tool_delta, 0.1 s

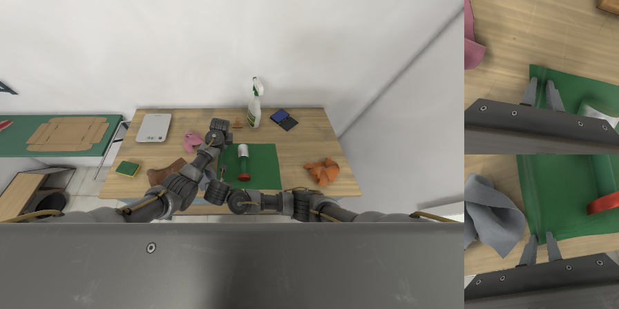R -54 708 253, -1 90 43, 100 1 1, 19. L -52 710 478, 0 98 17, 100 0 1, 19. Base. Head 0 59. Camera 1575, 0 86 52, 100 0 0

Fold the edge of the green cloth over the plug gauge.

R499504503499500500495 L499504503500500500495 B500500500
